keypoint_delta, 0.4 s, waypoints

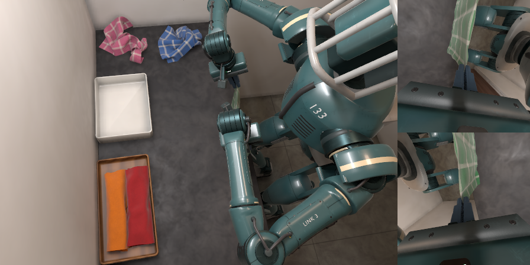R 176 861 579, 40 91 -1, -91 40 -10, 3. L 199 863 352, 37 93 7, 92 -38 11, 3. Camera 1063, 5 91 42, 100 -6 0

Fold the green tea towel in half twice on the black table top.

R530508504517488506527487506 L536507504518490506528490506
